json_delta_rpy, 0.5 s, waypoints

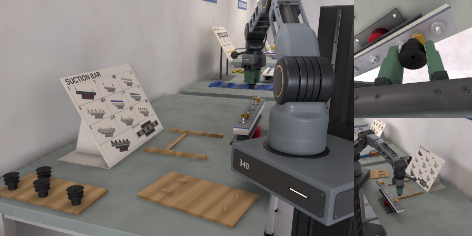R -218 -481 200, 1 1 -100, -94 -35 -1, 37. Base. Camera 711 551 416, -47 -84 -27, -87 49 0

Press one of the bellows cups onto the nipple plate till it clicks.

{"arm": {"position": {"x": -47.4, "y": -13.0, "z": -20.8}, "rotation": {"roll": -0.4, "pitch": 0.4, "yaw": 3.4}, "grip": 0.29}, "base": {"forward": 0.1, "left": 0.0, "turn_left": 0.0}}
